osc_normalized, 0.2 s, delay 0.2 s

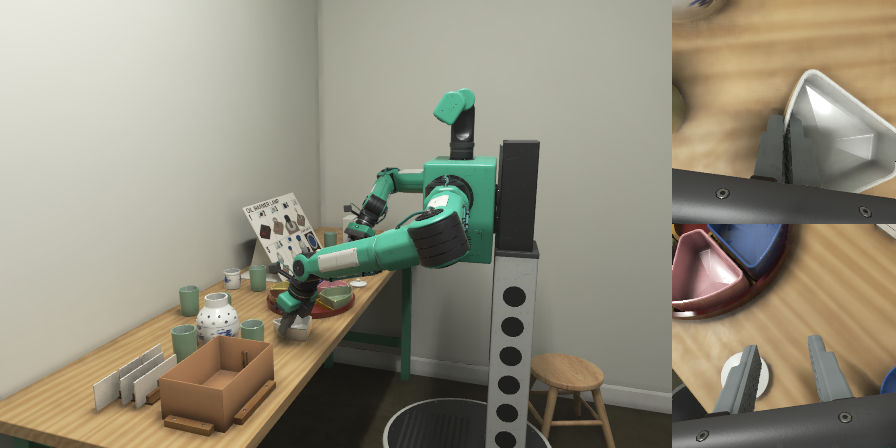R 438 -33 96, 37 48 -80, 80 -60 0, 40. L 456 477 31, 44 -15 -89, -32 -95 0, 4. Base. Camera -59 1612 559, 30 -93 -20, -95 -31 -1

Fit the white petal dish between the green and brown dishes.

[0.000, 0.000, 0.000, 0.000, 0.000, 0.000, 0.27, -0.018, -0.165, 0.135, 0.000, 0.001, 0.191, 1.00, 0.000, 0.000, 0.000]
